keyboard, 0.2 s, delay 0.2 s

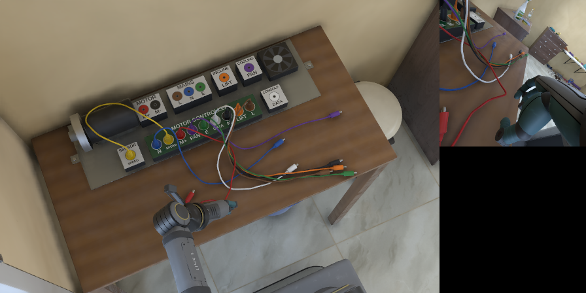R -21 1375 341, -3 99 14, 97 0 24, 26, tips 13 13 91, 13 66 91, 5 36 62. Base. Camera 1424, -1 94 35, 100 1 0

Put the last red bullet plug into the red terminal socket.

> r12
